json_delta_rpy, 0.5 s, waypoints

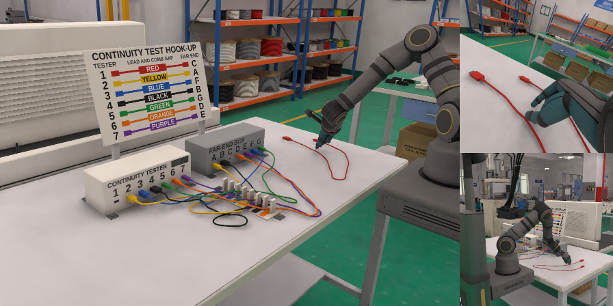R 505 -90 23, 44 0 -90, -1 -100 0, 4, tips 13 27 104, 13 51 105, 5 37 59. Base. Camera -157 1147 525, 61 -70 -37, -74 -67 3

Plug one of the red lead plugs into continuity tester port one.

{"arm": {"position": {"x": 17.7, "y": -3.7, "z": 47.3}, "rotation": {"roll": 0.0, "pitch": 0.3, "yaw": -1.5}, "grip": 0.19, "thumb": {"thumb_x": -0.2, "thumb_y": -7.5, "thumb_z": 0.1}, "index": {"index_x": -0.1, "index_y": 7.0, "index_z": 0.6}, "middle": {"middle_x": 0.0, "middle_y": -0.8, "middle_z": 3.7}}, "base": {"forward": 0.0, "left": -0.2, "turn_left": 0.0}}
